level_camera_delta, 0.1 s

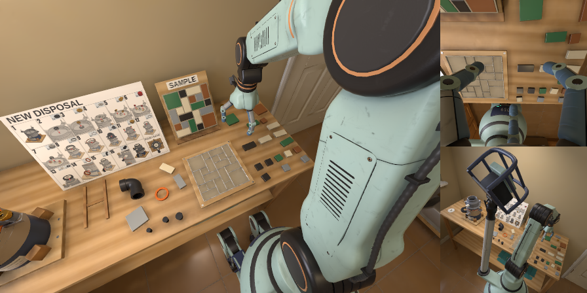R 78 475 435, -2 100 0, 100 2 -8, 109, tips 0 -63 147, 54 31 146, -54 31 146. Base. Camera 637, 0 83 55, 100 0 0

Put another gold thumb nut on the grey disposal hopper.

R524511557500500499501t500500500i500500500m499500500 B500500500
